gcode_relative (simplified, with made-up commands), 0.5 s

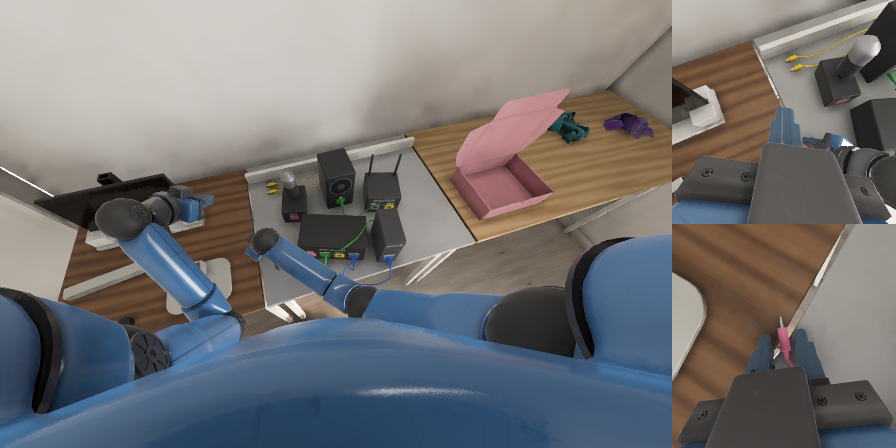R 447 256 18, 31 40 -86, 79 -62 0, 29. L 490 321 270, 68 -18 -71, -34 -94 -9, 0. Base. Camera 96 -5 781, 49 -4 -87, -8 -100 0

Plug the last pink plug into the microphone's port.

T1 G91 G1 X-0.2 Y0.0 Z0.7 A0.0 B0.0 C-0.2 S0.3
T2 G91 G1 X0.0 Y0.0 Z0.0 A0.0 B0.0 C0.0 S0.4
